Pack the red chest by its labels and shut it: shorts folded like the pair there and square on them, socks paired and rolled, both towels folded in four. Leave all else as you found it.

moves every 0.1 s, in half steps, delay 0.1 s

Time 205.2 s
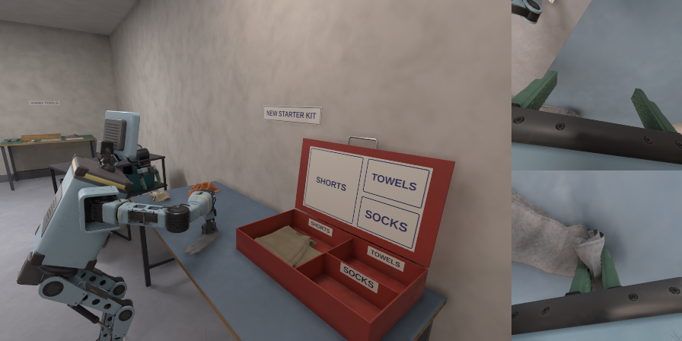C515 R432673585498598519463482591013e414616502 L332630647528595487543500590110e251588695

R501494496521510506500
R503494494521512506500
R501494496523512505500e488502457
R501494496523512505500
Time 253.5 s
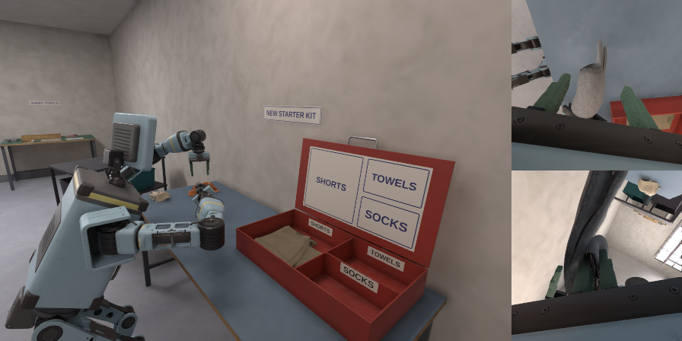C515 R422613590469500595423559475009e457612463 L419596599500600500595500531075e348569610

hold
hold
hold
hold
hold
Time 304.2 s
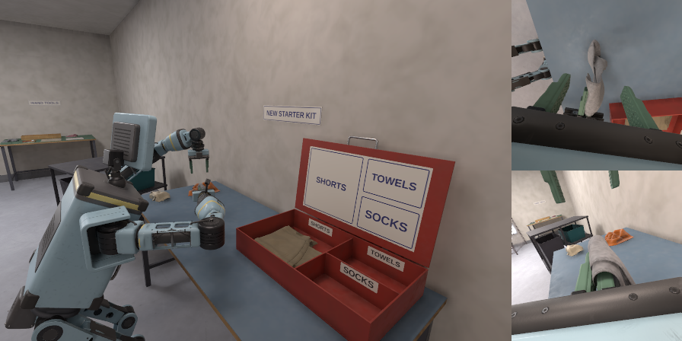C515 R422613590469500595595500531004e457611463 L417594604500600500595500531075e346568611

L500500500
hold
R500500500502500491500
R500500500508500477500
R497500500513500460500
R497500500515498443500
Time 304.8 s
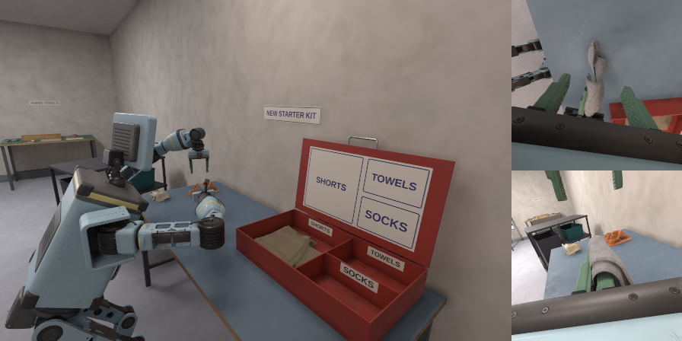C515 R422613590469500595595492531004e457611463 L417594604500600500595500531075e346568611

R500498500520498428500
R500500500524498416500
R500500500526496407500
R500498500529494401500
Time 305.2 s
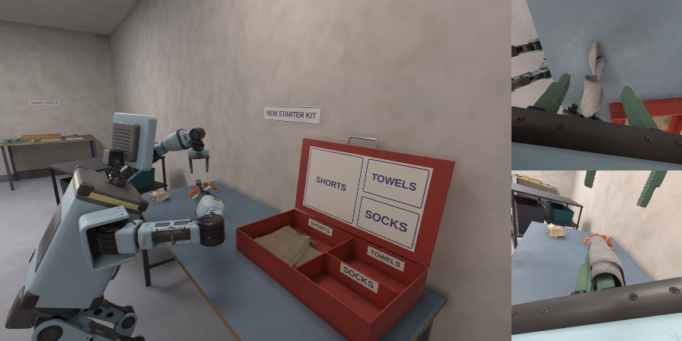C515 R422613590469503595576441527004e457607463 L417594604500600500595500531075e346568611

R500500500530494400500
R500502500527494403500e497472500
R500500500525494411500
R501498499522494420500
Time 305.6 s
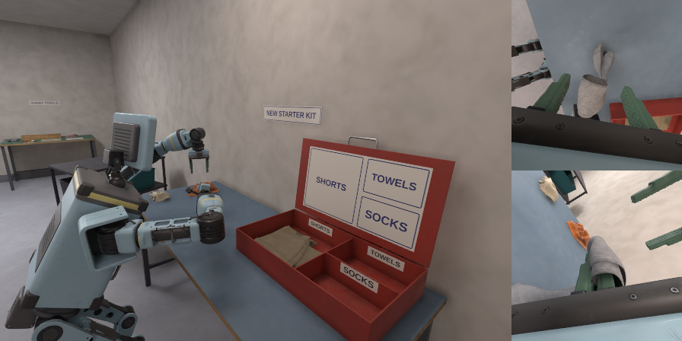C515 R422613590468506595512401511004e456604463 L417594604500600500595500531075e346568611

R501500499519494433500
R501500499514496450500
R501500501509498467500
R501500501504498484500
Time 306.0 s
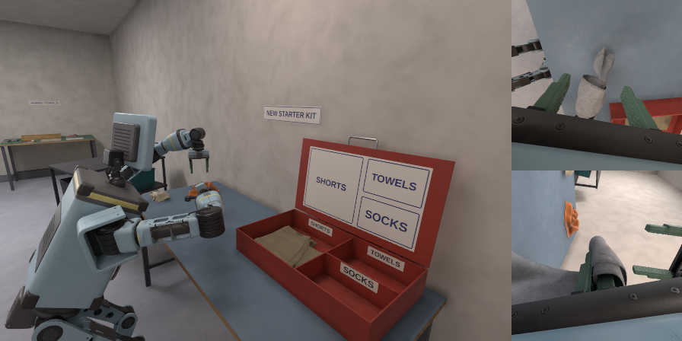C515 R422612590468509595462408496004e456601463 L417594604500600500595500531075e346568611

R500500500
R500500500501500499500
hold
R501500499
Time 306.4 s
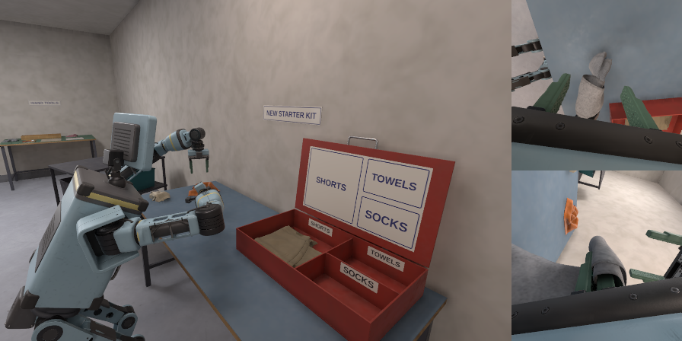C515 R422613590468509594455411493004e456599464 L417594604500600500595500531075e346568611

hold
hold
hold
hold
